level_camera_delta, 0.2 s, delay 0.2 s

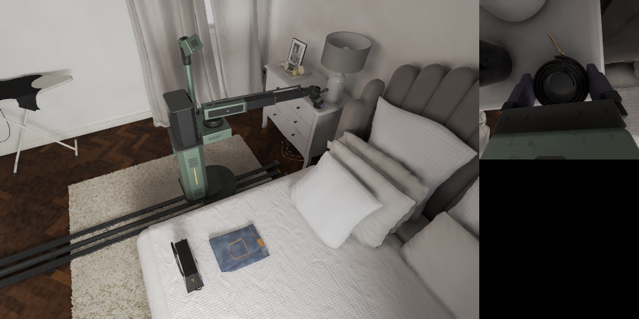R 686 1349 1949, 52 82 24, 42 0 -91, 85. Base. Camera 1756, 0 73 69, 100 0 0

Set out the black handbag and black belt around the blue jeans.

R500484500500500500490 B500500500
